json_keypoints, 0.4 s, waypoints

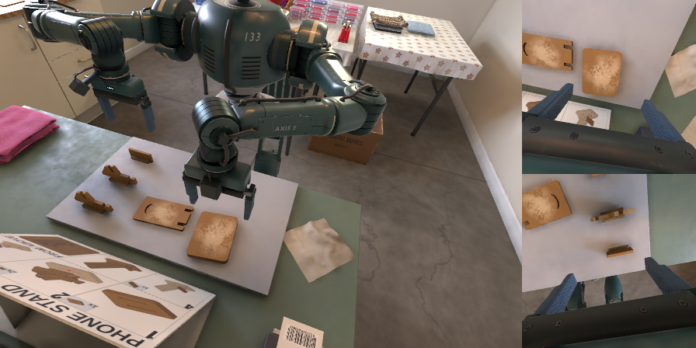R 374 -186 999, 0 0 -100, 0 -100 0, 110. L 533 133 980, 0 0 -100, 0 100 0, 110. Base. Camera 823 268 1418, -67 -13 -73, -28 96 9
{"right": {"points": [373.9, -186.1, 1119.3, 373.7, -121.1, 999.3, 373.6, -251.1, 999.3]}, "left": {"points": [533.3, 132.6, 1100.3, 532.9, 197.6, 980.3, 533.0, 67.6, 980.2]}, "base": [0.0, 0.0, 0.000]}

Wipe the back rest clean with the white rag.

{"right": {"points": [372.6, -186.2, 1119.8, 372.6, -121.2, 999.8, 372.5, -251.2, 999.8]}, "left": {"points": [532.0, 132.5, 1101.1, 531.9, 197.5, 981.1, 531.9, 67.5, 981.1]}, "base": [16.1, 1.0, -0.014]}
